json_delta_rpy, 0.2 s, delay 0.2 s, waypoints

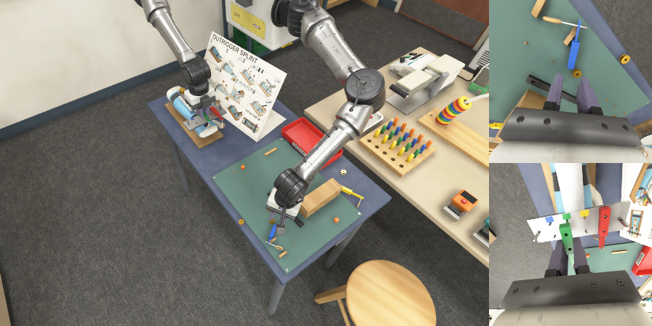R 431 152 172, 0 0 -100, -100 6 0, 13. L 462 608 62, 12 -4 -99, 45 -89 9, 26. Base. Camera 817 871 927, -38 -46 -80, -77 64 -1

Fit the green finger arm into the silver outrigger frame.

{"right": {"position": {"x": 0.3, "y": 0.1, "z": -12.8}, "rotation": {"roll": 0.0, "pitch": 0.0, "yaw": -0.1}, "grip": 0.00}, "left": {"position": {"x": 4.5, "y": 2.9, "z": -18.0}, "rotation": {"roll": -0.8, "pitch": -0.4, "yaw": 0.1}}, "base": {"forward": -0.5, "left": 0.0, "turn_left": 0.0}}
